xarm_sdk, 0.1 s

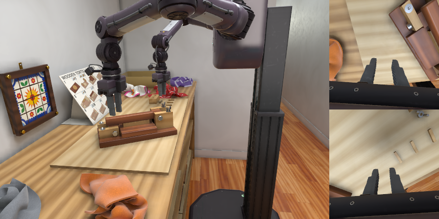R 416 -182 939, 0 0 -100, -50 -87 0, 21. L 495 333 1010, 0 -1 -100, -23 -97 1, 31. Base. Camera 176 1091 1279, 17 -93 -32, -99 -16 -4
right.set_servo_cartesian([416.3, -182.0, 938.6, 179.8, 0.1, -30.1])
right.set_gripper_position(165)
left.set_servo_cartesian([494.7, 332.9, 1010.3, 179.7, 0.0, -13.2])
left.set_gripper_position(236)
base.move(0.0, 0.0, 0.0)

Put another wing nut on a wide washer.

right.set_servo_cartesian([424.6, -220.7, 928.0, 179.9, 0.1, -12.4])
left.set_servo_cartesian([494.6, 333.1, 1009.9, 179.7, 0.0, -13.2])
base.move(-0.1, -0.1, 0.0)
